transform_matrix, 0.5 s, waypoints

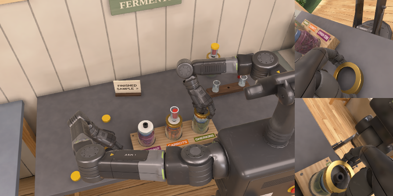R 364 53 157, 0 0 -100, -87 -50 0, 66, tips 15 5 124, 24 87 125, 6 86 125, -10 42 56, -22 41 51. L 352 493 17, 0 0 -100, 38 92 0, 67, tips 15 -7 124, 24 -88 125, 6 -89 125, -10 -42 56, -22 -42 51. Base. Camera -351 427 1134, 65 -12 -75, -24 -97 -5
right matrix: 0.496 -0.868 0.000 0.364 -0.868 -0.496 0.002 0.053 -0.002 -0.001 -1.000 0.157; gripper: 0.066; thumb: 0.015 0.005 0.124; index: 0.024 0.087 0.125; middle: 0.006 0.086 0.125; ring: -0.010 0.042 0.056; little: -0.022 0.041 0.051
left matrix: -0.925 0.381 -0.004 0.352 0.381 0.925 -0.001 0.493 0.004 -0.002 -1.000 0.017; gripper: 0.067; thumb: 0.015 -0.007 0.124; index: 0.024 -0.088 0.125; middle: 0.006 -0.089 0.125; ring: -0.010 -0.042 0.056; little: -0.022 -0.042 0.051
base: 0.000 0.000 0.000

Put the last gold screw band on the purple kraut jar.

right matrix: 0.496 -0.868 0.016 0.363 -0.868 -0.496 -0.036 0.055 0.040 0.004 -0.999 0.149; gripper: 0.052; thumb: 0.016 0.028 0.123; index: 0.023 0.074 0.124; middle: 0.006 0.075 0.123; little: -0.021 0.040 0.052
left gripper: 0.052; thumb: 0.016 -0.030 0.122; index: 0.023 -0.076 0.125; middle: 0.006 -0.077 0.124; ring: -0.011 -0.042 0.056; little: -0.021 -0.042 0.051
